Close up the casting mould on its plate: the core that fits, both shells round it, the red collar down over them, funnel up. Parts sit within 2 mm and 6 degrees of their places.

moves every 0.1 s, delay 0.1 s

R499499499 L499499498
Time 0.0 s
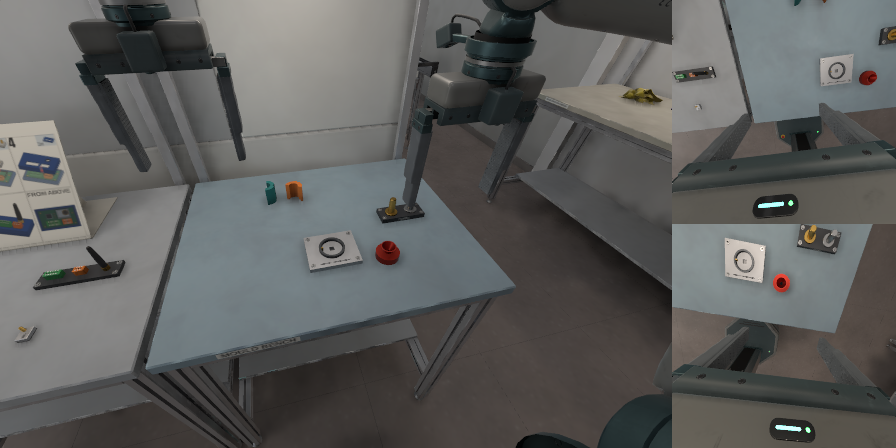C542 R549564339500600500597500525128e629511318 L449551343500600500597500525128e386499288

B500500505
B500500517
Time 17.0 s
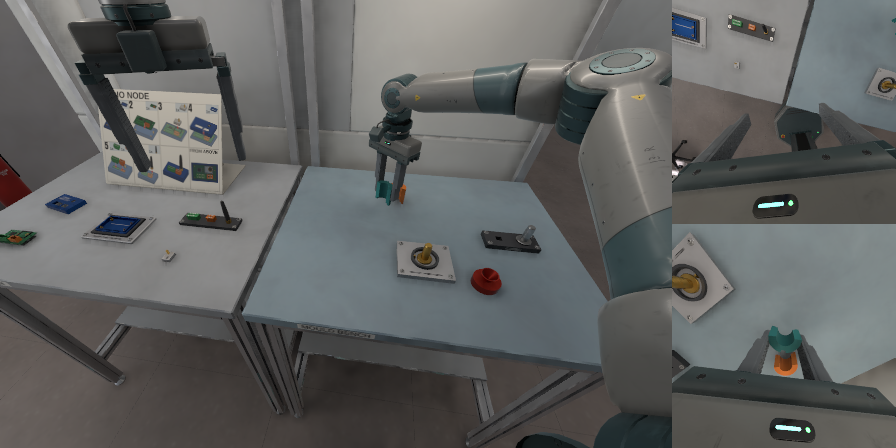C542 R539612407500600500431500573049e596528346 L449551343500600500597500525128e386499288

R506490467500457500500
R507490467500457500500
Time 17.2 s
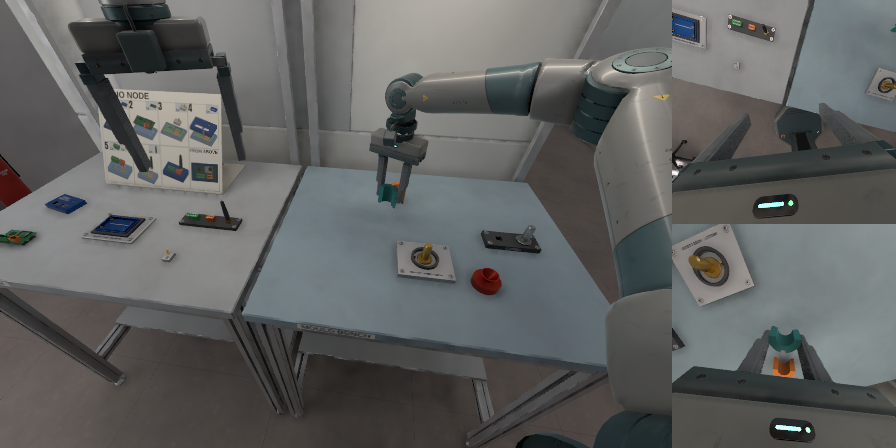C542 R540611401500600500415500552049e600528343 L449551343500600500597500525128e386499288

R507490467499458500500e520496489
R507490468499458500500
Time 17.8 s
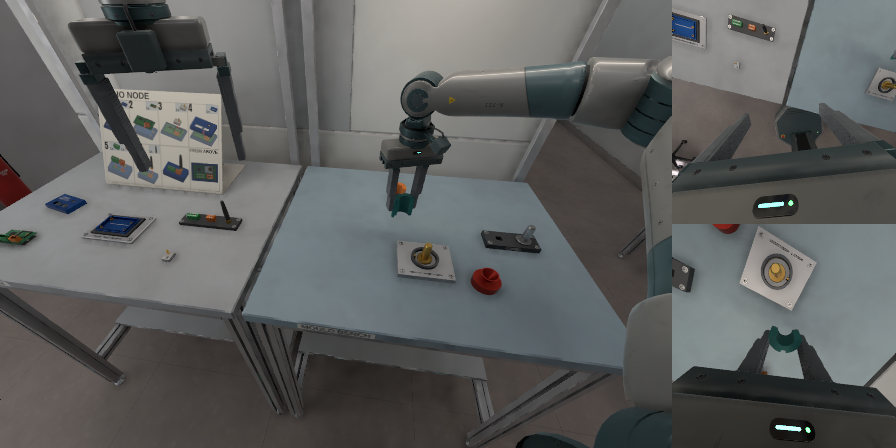C542 R544606384500600500403500475049e613526337 L449551343500600500597500525128e386499288

R507490468500458500500e516499489
R506490468500458500500
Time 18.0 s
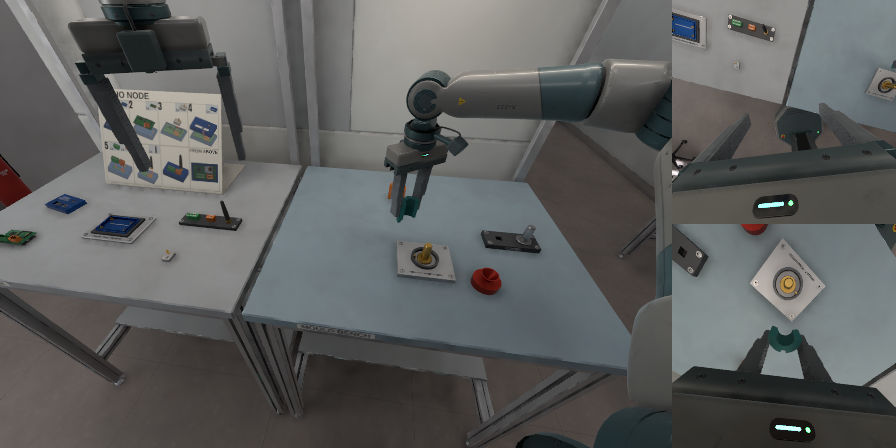C542 R546604379500600500413500451049e617527335 L449551343500600500597500525128e386499288

R506493469499457500500
R506495471499457500500
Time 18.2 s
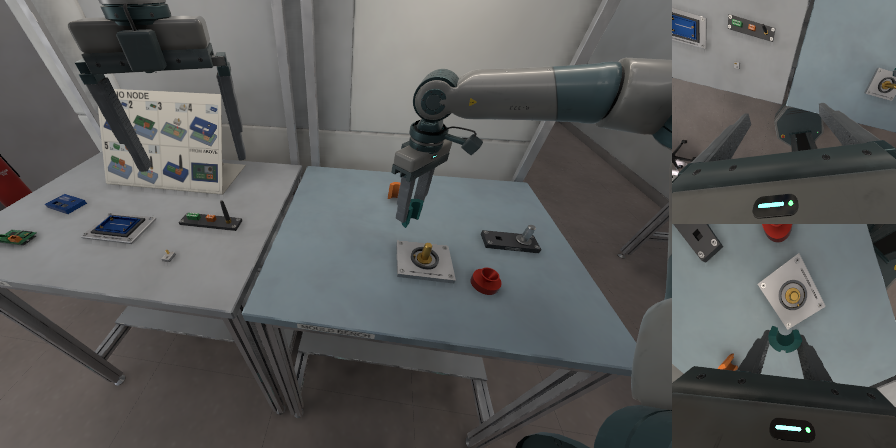C542 R547603373500600501429500430049e620526332 L449551343500600500597500525128e386499288

R506499474499457500500
R506504476500459500500e511505493
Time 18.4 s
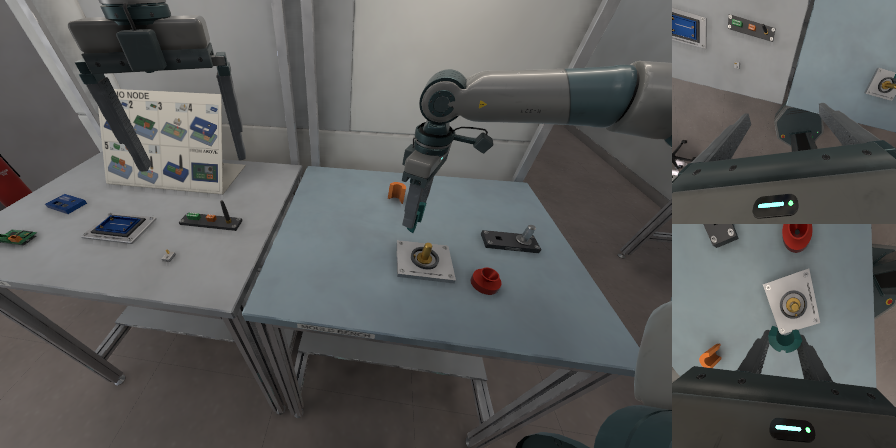C542 R548602369500600500450500414049e623527330 L449551343500600500597500525128e386499288

R507514477500468500500
R508524478500479500500
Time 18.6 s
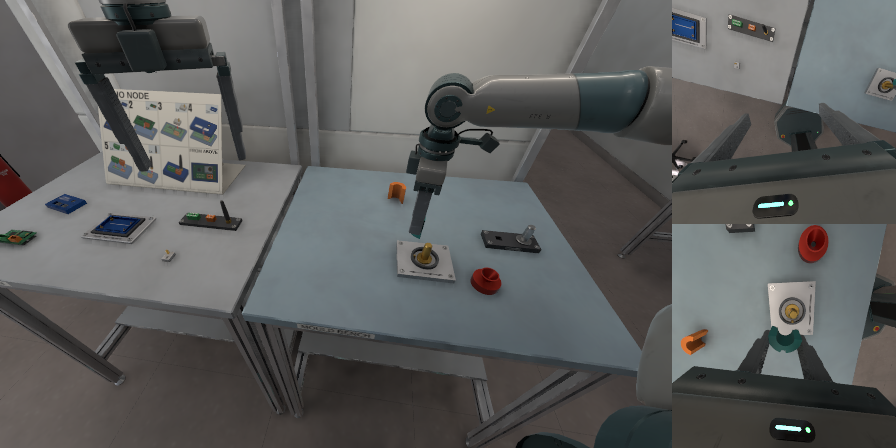C542 R549603365500600500473500404049e626528329 L449551343500600500597500525128e386499288

R508532483499490500500
R507534489
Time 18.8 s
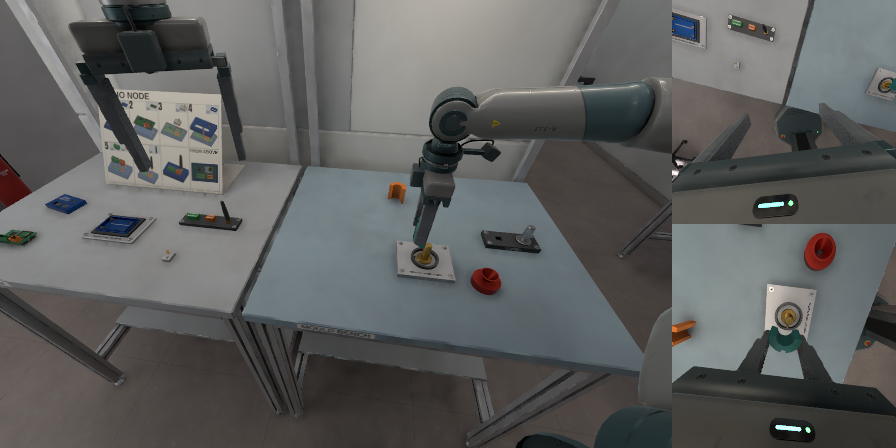C542 R551608361500600500484500401049e628530328 L449551343500600500597500525128e386499288

R504524495
R501512497
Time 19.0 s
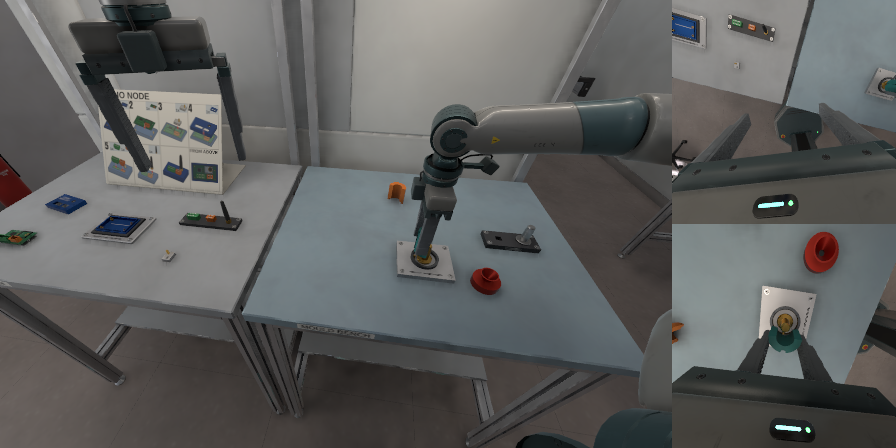C542 R552613360500600499486499401049e630533327 L449551343500600500597500525128e386499288

hold
hold
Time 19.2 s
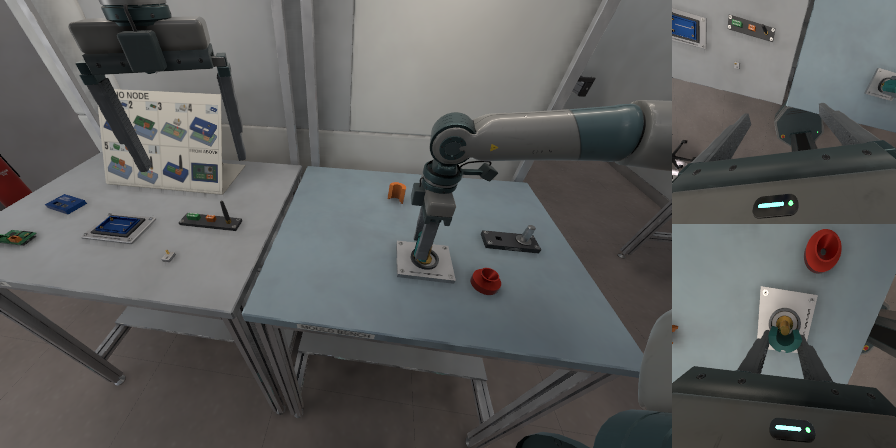C542 R552616359500600499486499401049e630535327 L449551343500600500597500525128e386499288

hold
hold
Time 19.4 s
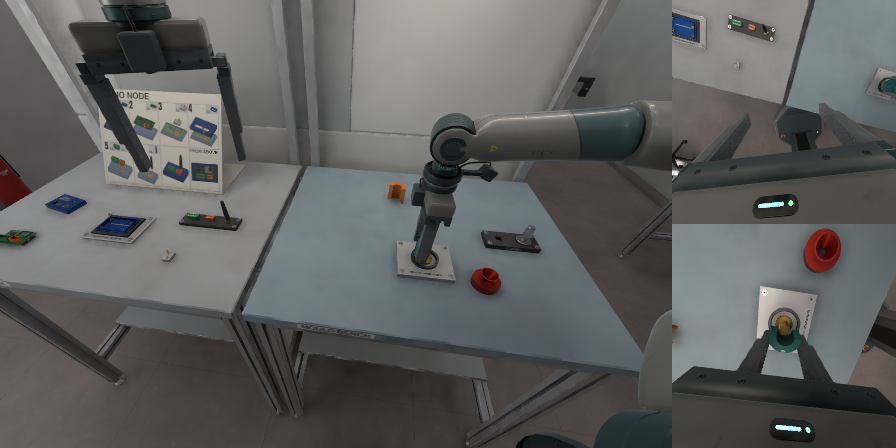C542 R552616359500600499486499401049e630535327 L449551343500600500597500525128e386499288

hold
R499499500
hold
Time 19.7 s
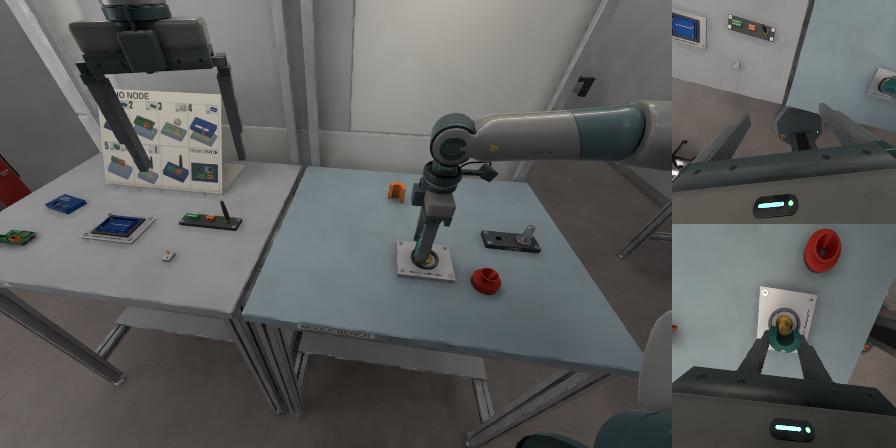C542 R552616359500600499486499401049e630535327 L449551343500600500597500525128e386499288

R499499500
hold
hold
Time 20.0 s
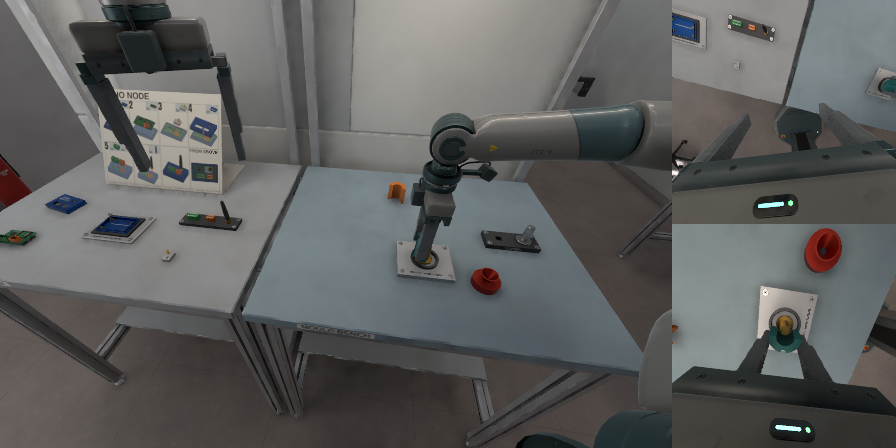C542 R552617360500600499486499401049e630535327 L449551343500600500597500525128e386499288

hold
R500499499
R502500499501499500500
R502502499
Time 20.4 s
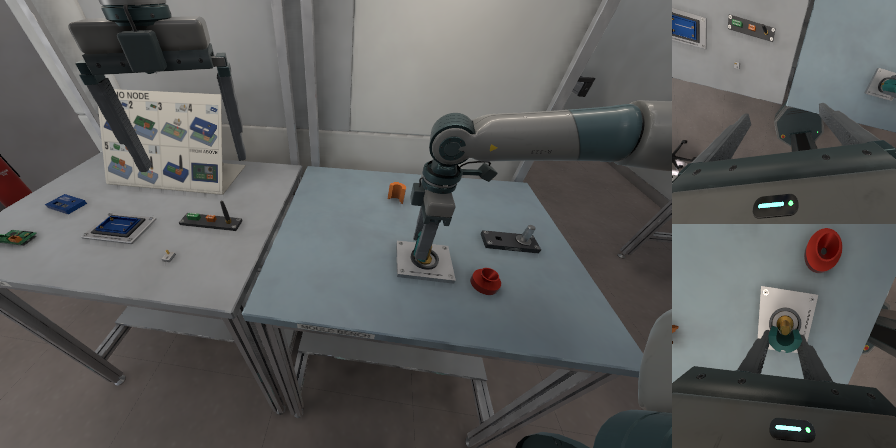C542 R552617360500600499486499401049e630535327 L449551343500600500597500525128e386499288

R502504499
R500505499
